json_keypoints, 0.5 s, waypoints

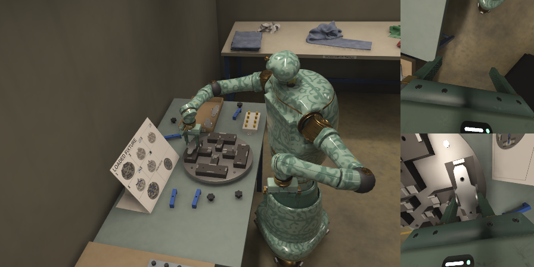R 551 -183 936, 0 -1 -100, 87 -50 0, 45. L 341 451 1045, 0 0 -100, -94 34 0, 110. Base. Camera 809 1279 2126, -16 -78 -61, -96 27 -9
{"right": {"points": [552.0, -181.4, 1055.9, 523.1, -166.4, 935.9, 579.8, -199.0, 936.0]}, "left": {"points": [340.8, 450.5, 1165.2, 280.1, 473.1, 1045.0, 402.2, 428.4, 1045.3]}, "base": [0.0, 0.0, 0.000]}

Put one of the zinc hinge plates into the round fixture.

{"right": {"points": [550.8, -180.9, 1028.4, 526.3, -168.5, 908.3, 574.4, -196.1, 908.5]}, "left": {"points": [340.8, 450.6, 1165.1, 280.1, 473.2, 1045.0, 402.2, 428.5, 1045.3]}}
